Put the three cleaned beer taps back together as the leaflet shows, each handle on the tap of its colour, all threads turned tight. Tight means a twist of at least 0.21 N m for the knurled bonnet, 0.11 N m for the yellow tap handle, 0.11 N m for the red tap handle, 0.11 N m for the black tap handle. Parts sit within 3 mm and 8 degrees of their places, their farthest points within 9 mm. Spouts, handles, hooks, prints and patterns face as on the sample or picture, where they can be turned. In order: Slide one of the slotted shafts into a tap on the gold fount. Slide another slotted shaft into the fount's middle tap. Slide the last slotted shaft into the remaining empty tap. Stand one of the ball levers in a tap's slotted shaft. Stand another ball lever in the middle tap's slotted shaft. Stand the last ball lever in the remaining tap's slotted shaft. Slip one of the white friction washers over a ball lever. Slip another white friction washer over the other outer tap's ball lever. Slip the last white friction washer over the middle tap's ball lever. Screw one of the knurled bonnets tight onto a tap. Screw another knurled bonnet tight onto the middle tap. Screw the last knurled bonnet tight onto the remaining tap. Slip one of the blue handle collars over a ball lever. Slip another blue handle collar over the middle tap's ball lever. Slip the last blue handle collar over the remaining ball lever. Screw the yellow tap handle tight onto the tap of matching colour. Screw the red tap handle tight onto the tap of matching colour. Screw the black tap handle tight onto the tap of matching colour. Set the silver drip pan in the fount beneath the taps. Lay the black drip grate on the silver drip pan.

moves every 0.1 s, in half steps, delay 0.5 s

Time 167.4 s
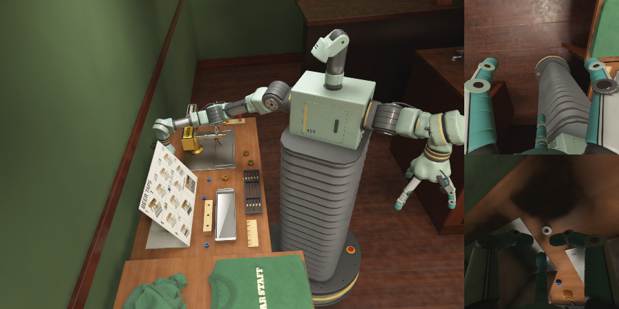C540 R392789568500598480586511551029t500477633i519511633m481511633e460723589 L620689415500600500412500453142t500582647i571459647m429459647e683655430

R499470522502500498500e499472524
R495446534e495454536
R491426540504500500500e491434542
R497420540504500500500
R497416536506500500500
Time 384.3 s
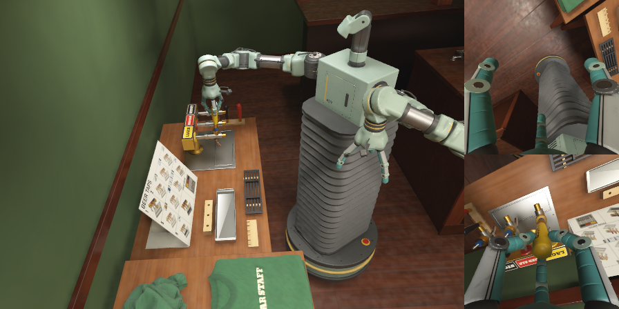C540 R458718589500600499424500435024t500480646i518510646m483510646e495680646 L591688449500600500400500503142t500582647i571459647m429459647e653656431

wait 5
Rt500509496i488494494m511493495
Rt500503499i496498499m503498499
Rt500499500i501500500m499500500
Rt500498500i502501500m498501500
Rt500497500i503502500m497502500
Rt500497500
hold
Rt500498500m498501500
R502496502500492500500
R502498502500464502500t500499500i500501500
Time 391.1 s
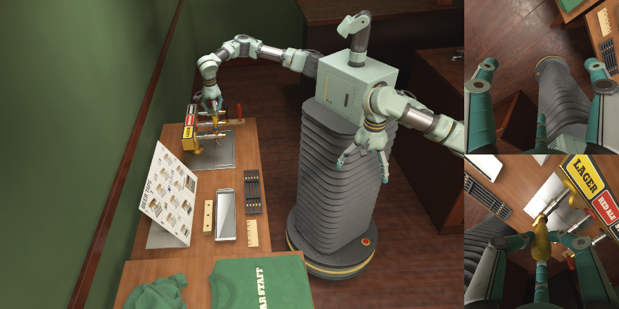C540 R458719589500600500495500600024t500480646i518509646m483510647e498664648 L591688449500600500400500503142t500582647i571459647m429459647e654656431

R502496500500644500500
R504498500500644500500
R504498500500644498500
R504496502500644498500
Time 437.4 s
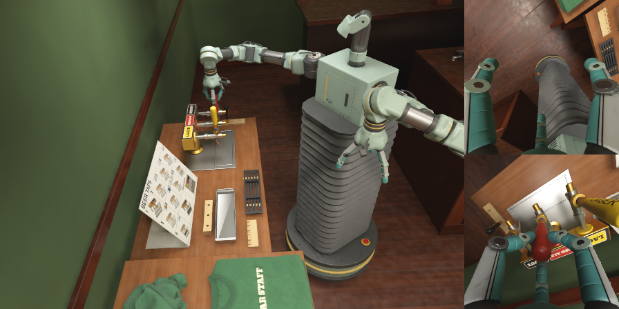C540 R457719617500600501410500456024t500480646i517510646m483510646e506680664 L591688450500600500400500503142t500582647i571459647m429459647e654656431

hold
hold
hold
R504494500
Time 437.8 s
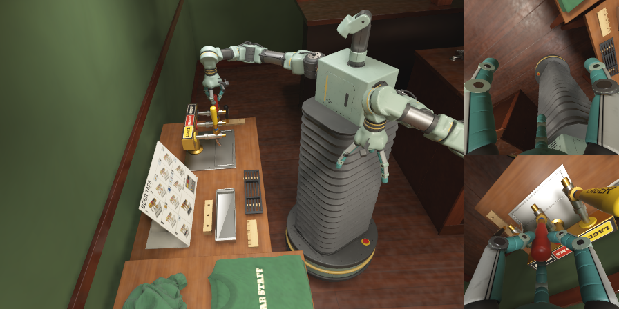C540 R457719617499600501408499461024t500480646i517510646m482510646e506680664 L591688450500600500400500503142t500582647i571459647m429459647e654656431

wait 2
Rt500510496i487492494m512492494
Rt500504499i494497498m505496498
Rt500499500i501500500m499500500
Rt500498500i501501500m498501500
Rt500497500i502502500m498502500
Rt500498499i502501499m498501499
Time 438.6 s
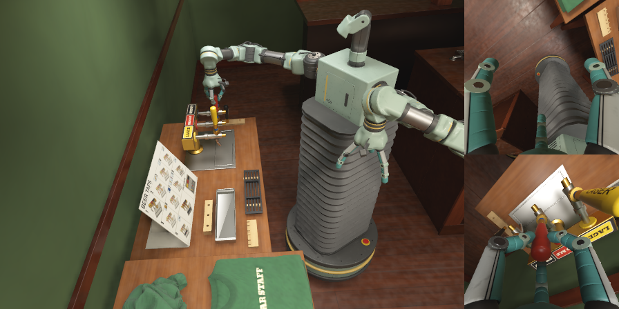C540 R457719617499600501408500461025t500479646i517510647m482510646e506680664 L591688450500600500400500503142t500582647i571459647m429459647e654656431

Rm499501500
Rt500499500i503501500m499501500
R502498500500498500500m499501501
R502498500500474500500t500499501i502501501m499501501
R502498500500442500500
R502498502500404500500t500499500i501501500m499500500
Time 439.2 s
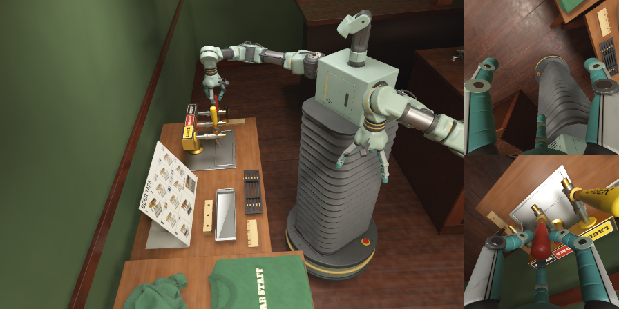C540 R457719617499600501408500461030t500476646i519511646m480512646e506680664 L591688450500600500400500503142t500582647i571459647m429459647e654656431

R502496502500378498500
R502496502502364498500
R502496500502358498500
R502498500502356500500
R502498500500354498500
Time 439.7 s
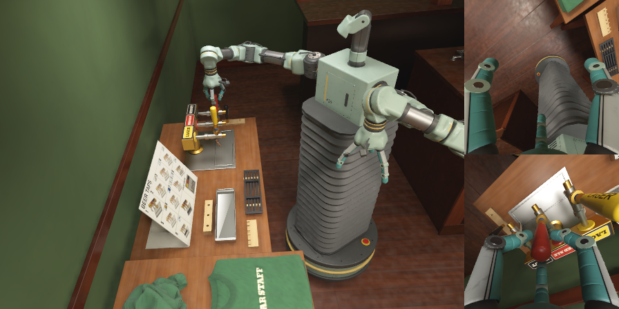C540 R457719616499600501413500451034t500475647i522512647m478513647e506680664 L591688450500600500400500503142t500582647i571459647m429459647e654656431

R504498500500354498500
R504496500500354498500
R502496500500354500500
R502496500502354500500
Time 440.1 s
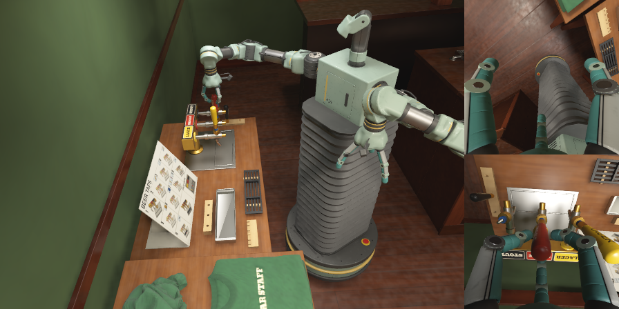C540 R457719617500600501466501406035t500474646i522513646m478513646e506677664 L591688450500600500400500503142t500582647i571459647m429459647e654656431

R502496500502354500500
R502498500502354498500
R504498502502354498500
R502498502500352498500
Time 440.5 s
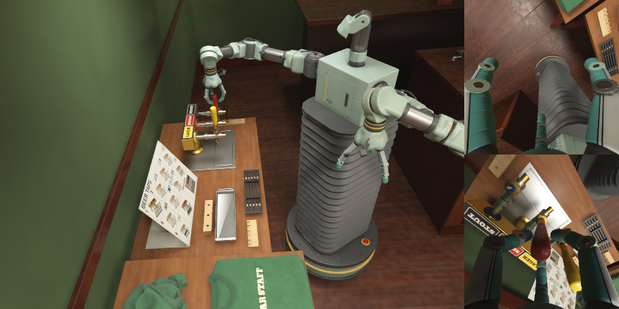C540 R457719617500600501554501416036t500474646i522513646m478513646e506675665 L591688450500600500400500503142t500582647i571459647m429459647e654656431

R502498502500352498500
R502496500500354498500
R502496500500354500500
R504496500502354500500
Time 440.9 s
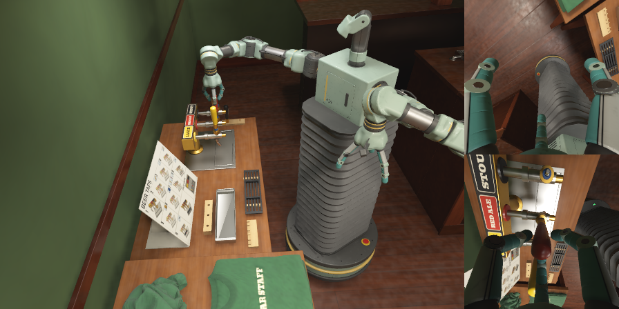C540 R457719617499600501596501472036t500474646i522513646m478513646e507673665 L591688450500600500400500503142t500582647i571459647m429459647e654656431

R504498500502354500500
R504498502502354498500
R502496502500354498500
R502496500500354498500
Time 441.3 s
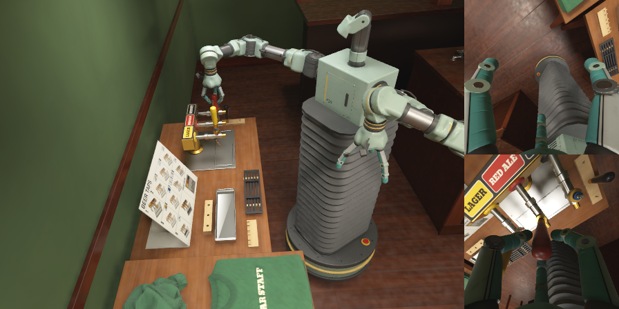C540 R457719617500600501586500551036t500474646i522513646m478513646e507671665 L591688450500600500400500503142t500582647i571459647m429459647e654656431

R502496500500354498500
R502498500502354498500
R502498500502366498500
R502498500502384500500
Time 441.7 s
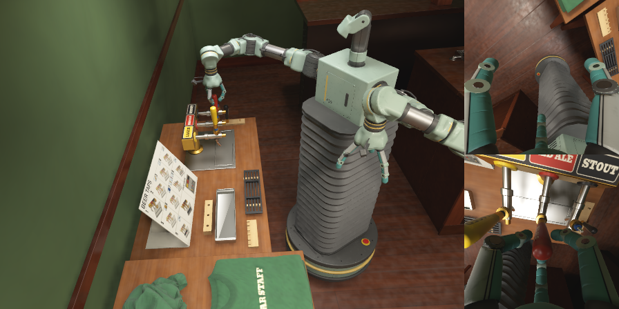C540 R457719617499600501522499598036t500474646i522513646m478513646e507669665 L591688450500600500400500503142t500582647i571459647m429459647e654656431

R502496500500418500500
hold
hold
Rt500502500i498499500m502499500
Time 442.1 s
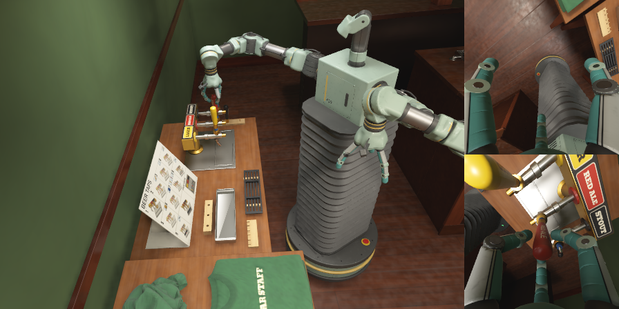C540 R457719617499600501444499583036t500474646i522513646m478513646e508668666 L591688450500600500400500503142t500582647i571459647m429459647e654656431

Rt500504500i496498500m504498500
Rt500504500
Rt500504500i496498500m504498500
Rt500504500i496498500m504498500
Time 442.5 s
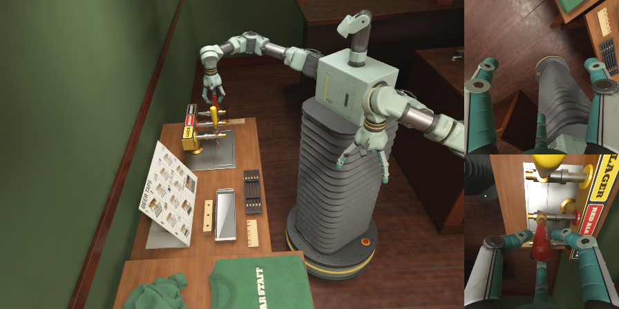C540 R457719616499600501410499543036t500474646i522513646m478513646e508667666 L591688450500600500400500503142t500582647i571459647m429459647e654656431

Rt500504500i500499500m501500500
Rt500503498i495497497m505497497
Rt500508496i488493494m512493494
R504498502500502500500t500512494i483490490m517489490
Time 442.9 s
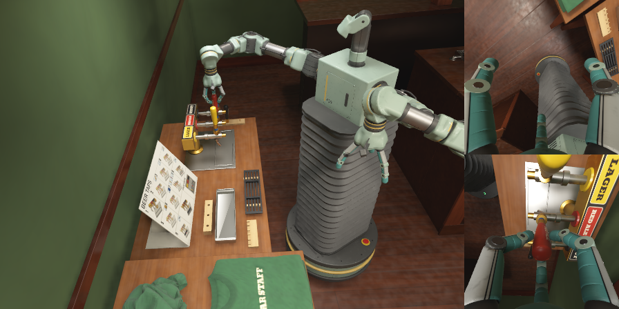C540 R457719617499600501409499541029t500477646i520511647m480511647e508667666 L591688450500600500400500503142t500582647i571459647m429459647e654656431

R504496502500526500500i484491492m516490492
R504496500500558500500m516491492e498496496
R502496500500594502500
R502496500498620502500m515491492
R502496500498636502500i484493492
R504496500498644502500
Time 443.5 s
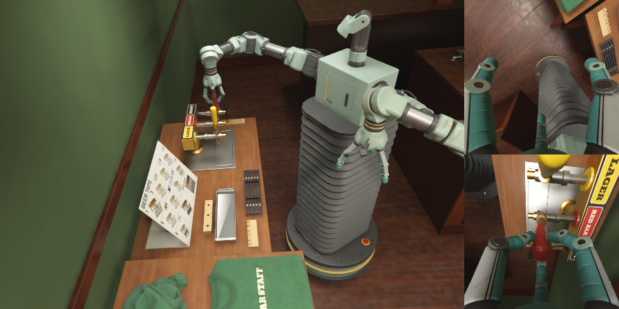C540 R457719617499600501409499541024t500480646i518510646m482510646e508667666 L591688450500600500400500503142t500582647i571459647m429459647e654656431

R504496500500646502500
R502496500500646502500
R502496500500646502500
R502496500498646502500
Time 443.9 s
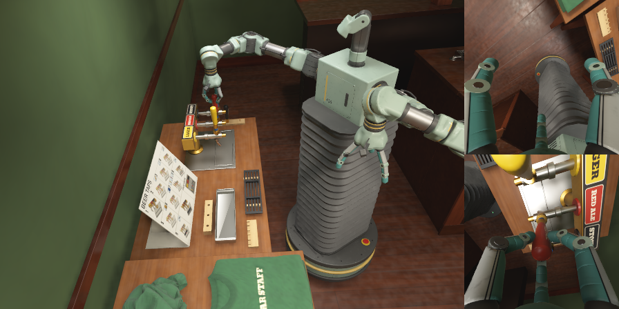C540 R457719617499600501434499575024t500480646i518509646m483510646e508667666 L591688450500600500400500503142t500582647i571459647m429459647e654656431

R504496500498646502500
R504498502498646502500
R504498502500648502500
R502496500500648502500
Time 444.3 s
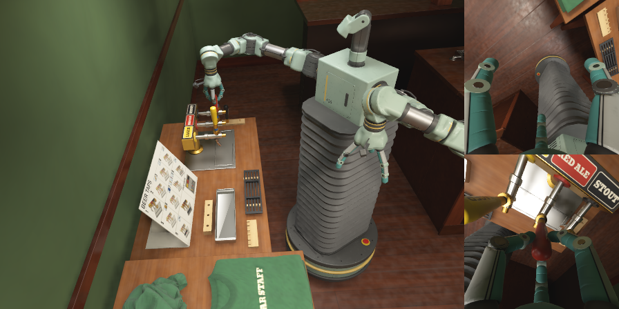C540 R457719617499600501508499600024t500480646i518510646m483510646e507669665 L591688450500600500400500503142t500582647i571459647m429459647e654656431

R502496500500646502500
R502496500498646502500
R502496500498646502500
R504496500498646502500
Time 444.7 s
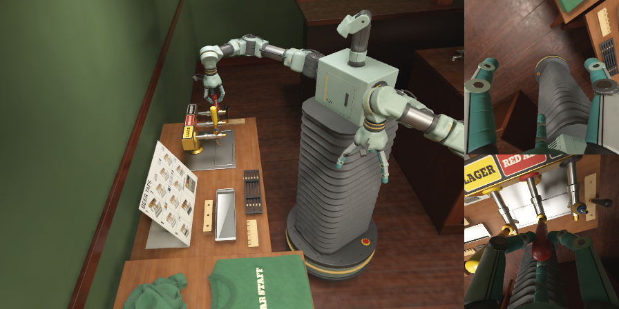C540 R457719617499600501578500562024t500480646i518510646m483510646e507671665 L591688450500600500400500503142t500582647i571459647m429459647e654656431

R504498500500646502500
R504498500500646502500e496508494
R502496500500648502500
R502496500498648502500
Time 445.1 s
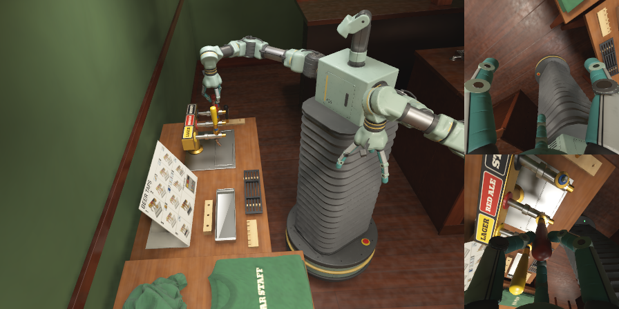C540 R457719617499600501599501485024t500480646i518510646m483510646e507673665 L591688450500600500400500503142t500582647i571459647m429459647e654656431

R502498500498646502500
R502498500498646502500
R504496500498646500500
R504496500498646502500
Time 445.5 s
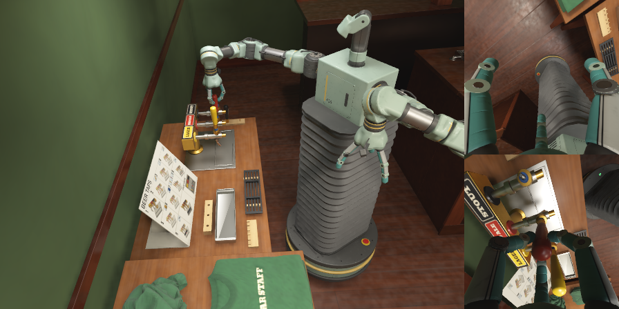C540 R457719617499600501557501418024t500480646i518510646m483510646e506675665 L591688450500600500400500503142t500582647i571459647m429459647e654656431

R504498500498634502500
R502498500500618502500
R502496502500582500500
R502496502500546500500
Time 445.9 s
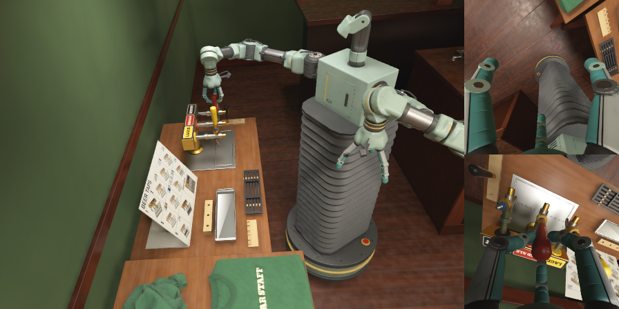C540 R457719617499600501479501402024t500480646i518510646m483510646e506677665 L591688450500600500400500503142t500582647i571459647m429459647e654656431

hold
hold
hold
hold
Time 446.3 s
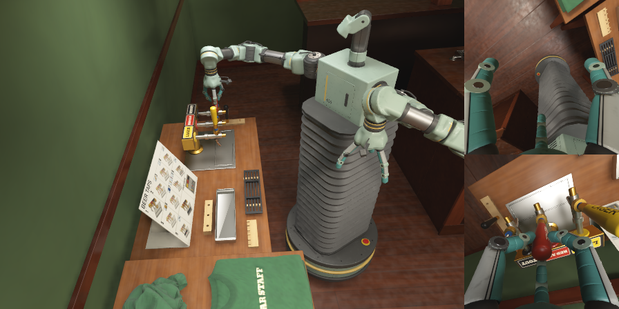C540 R457719617499600501417500444024t500480646i518510646m483510646e506680664 L591688450500600500400500503142t500582647i571459647m429459647e654656431

Rt500507497i490496496m509494496
Rt500501499i498499499m502499499
Rt500499500i501501500m499501500
Rt500498500i502501500m498501500
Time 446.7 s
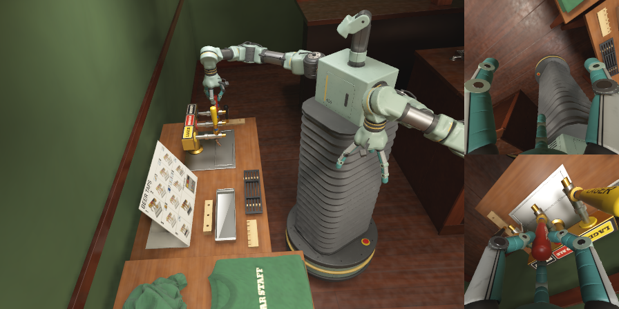C540 R457719617499600501408500461024t500480646i518510646m483510646e506680664 L591688450500600500400500503142t500582647i571459647m429459647e654656431

Rt500497500i503502500m498501500
Ri502501500
Rm498501500
Rt500499500i501501500
R504498500500488500500t500499500m498501500
R504498500500460500500t500499500i501501500
R502498500500424500500
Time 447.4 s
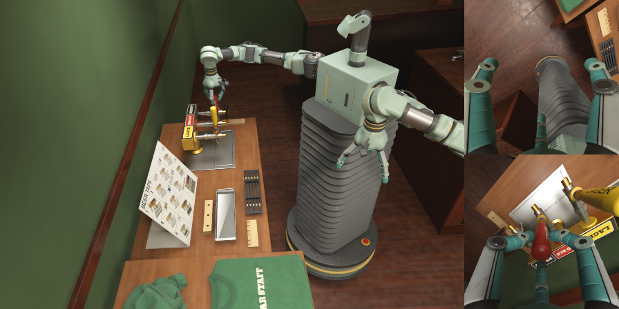C540 R457719617499600501408500461031t500476646i521512646m480512646e506680664 L591688450500600500400500503142t500582647i571459647m429459647e654656431

R502498500500392498500
R502496500500372498500t500499500
R502496502502362498500
R502496502500356498500
R502498500500354500500
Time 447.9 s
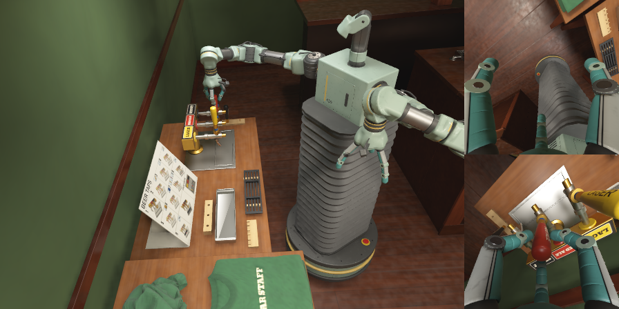C540 R457719617499600501411500455034t500475646i522512646m478513646e506680664 L591688450500600500400500503142t500582647i571459647m429459647e654656431

R504498500500354498500
R504498500502356500500
R502496500502356500500
R502496500502354500500
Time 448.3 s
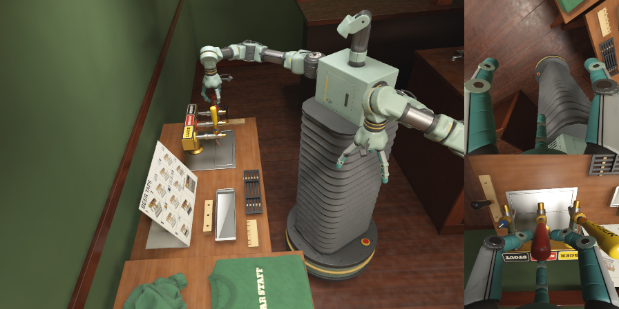C540 R457719617500600501456500410035t500474646i522513646m478513647e506678664 L591688450500600500400500503142t500582647i571459647m429459647e654656431

R502498500502354498500
R502498500500354498500
R502498500500356498500
R502496500500356498500
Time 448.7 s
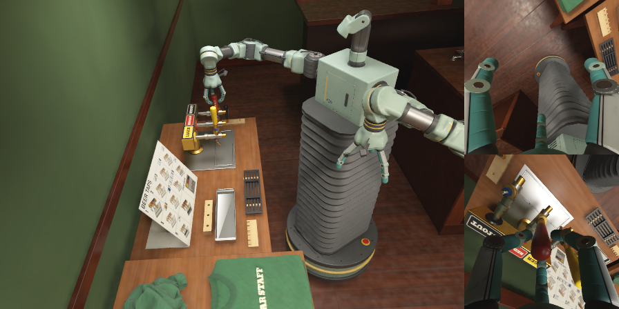C540 R457719617500600501535501406035t500474646i522513646m478513647e506676665 L591688450500600500400500503142t500582647i571459647m429459647e654656431

R504496502502356500500
R504496502502354500500
R504498502502354498500
R502498500500354498500
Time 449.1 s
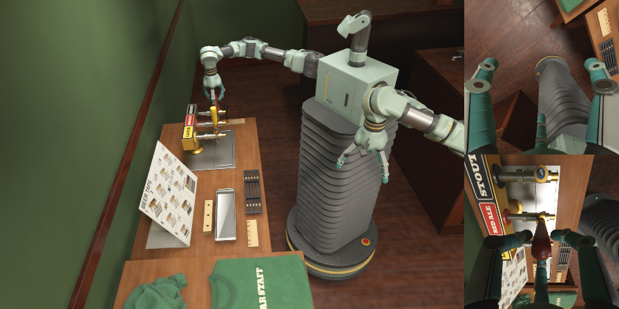C540 R457719617500600501592501461035t500474646i522513646m478513647e507673665 L591688450500600500400500503142t500582647i571459647m429459647e654656431

R502498500500354498500
R502496500500354498500
R502496502502356498500
R502496500500356498500
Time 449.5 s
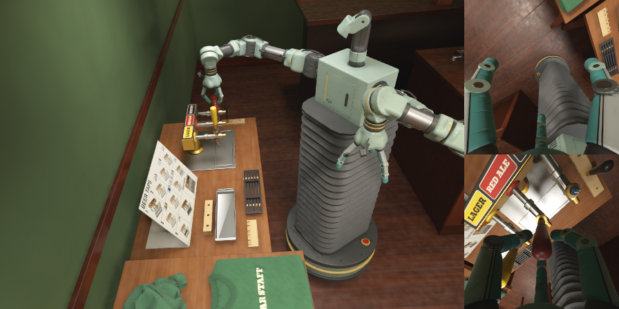C540 R457719617499600501592500539035t500474646i522513646m478513647e507672665 L591688450500600500400500503142t500582647i571459647m429459647e654656431

R502498500500356500500
R502498500500354500500e502480498
R504498502500362500500
R502496502502378498500
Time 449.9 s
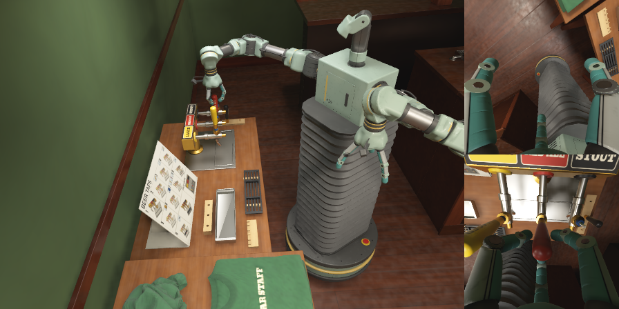C540 R457719617499600501525499597035t500474646i522513646m478513647e507669665 L591688450500600500400500503142t500582647i571459647m429459647e654656431

R502496500502406498500
R502496500500442500500
R502498500500472500500
hold
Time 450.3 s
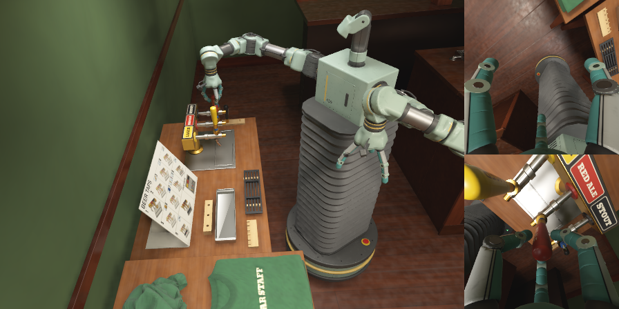C540 R457719617499600501456499590035t500474646i522513646m478513647e508668666 L591688450500600500400500503142t500582647i571459647m429459647e654656431

Rt500504500i496498500m504498500
hold
Rm504498500
Rt500504500i496498500m504497500
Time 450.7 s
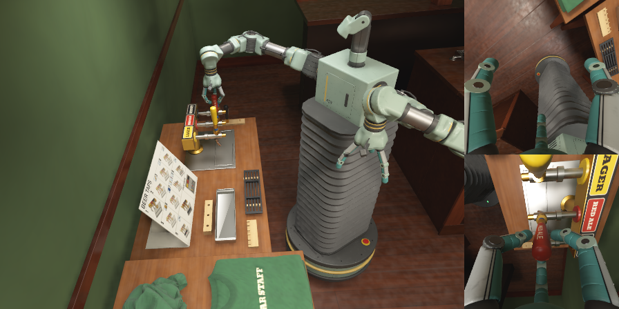C540 R457719616499600501414499551035t500474646i522513646m478513647e508666665 L591688450500600500400500503142t500582647i571459647m429459647e653656431

Ri496498500m504497500
Rt500499501i499500500m501499500
Rt500503498i494497497m507496496
Rt500509496i488493494m513493493
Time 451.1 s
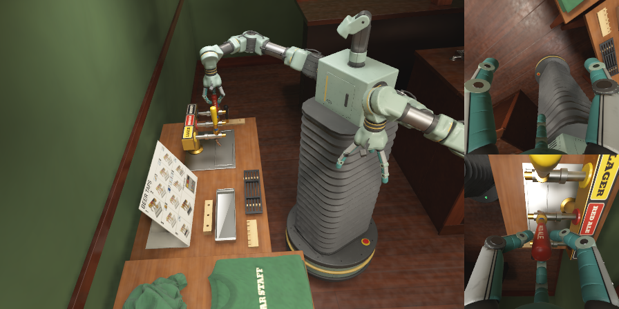C540 R457719617499600501412499547030t500477646i520511646m480512647e508666665 L591688450500600500400500503142t500582647i571459647m429459647e653656431

Rt500513494i484491491m517491491
hold
R504496500500512500500
R504496500500542500500
R504496500500576502500
R502496500498608502500
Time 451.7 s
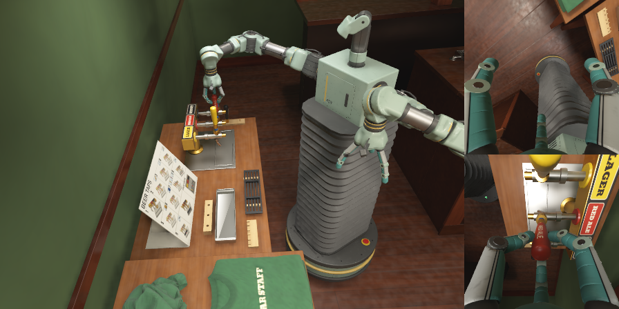C540 R457719617499600501412499547024t500479646i518510646m483510646e508666665 L591688450500600500400500503142t500582647i571459647m429459647e653656431

R504496500498630502500
R502496502498640502500
R502496502500644502500
R502496500500646502500
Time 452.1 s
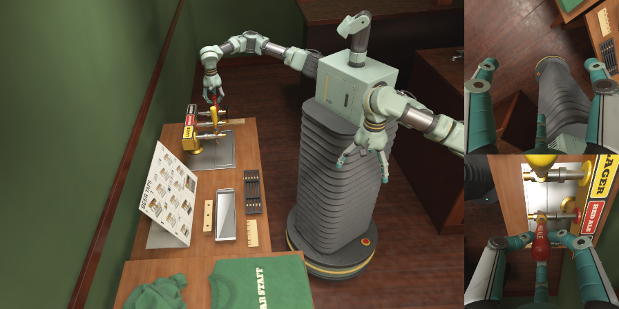C540 R457719617499600501415499553024t500480646i517509646m483510646e508666665 L591688450500600500400500503142t500582647i571459647m429459647e653656431

R504496500500646502500
R504496500498646502500
R504496500498646502500
R502496500498648502500
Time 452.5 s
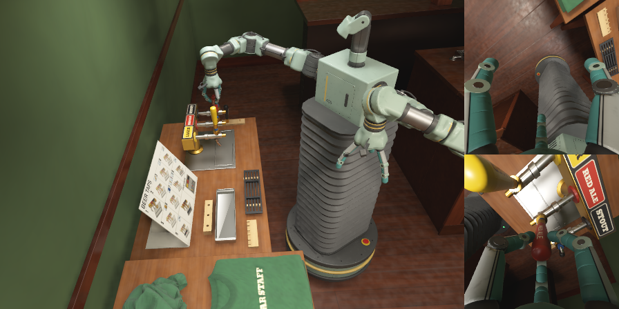C540 R457719617499600501465499594024t500480646i517509646m483510646e508668666 L591688450500600500400500503142t500582647i571459647m429459647e654656431

R502496500500648502500i484493492m515490492
R502496500500648502500
R502496500500646502500
R504496500500646502500
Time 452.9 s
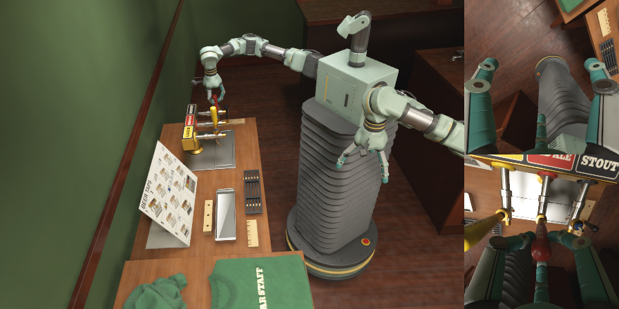C540 R457719617499600501544499590024t500480646i518509646m483510646e507670665 L591688450500600500400500503142t500582647i571459647m429459647e654656431

R504496500500646502500
R504496500498646502500
R502496500498646502500
R502496500498646502500
